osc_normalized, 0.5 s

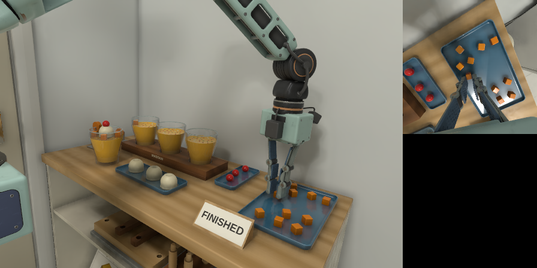R 556 -252 35, 1 0 -100, -23 -97 0, 15. Base. Camera -2 -445 298, 77 59 -25, 62 -78 6

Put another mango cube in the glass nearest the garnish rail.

[0.000, 0.025, 0.162, 0.001, 0.002, 0.006, 0.81, 0.000, 0.000, 0.000]
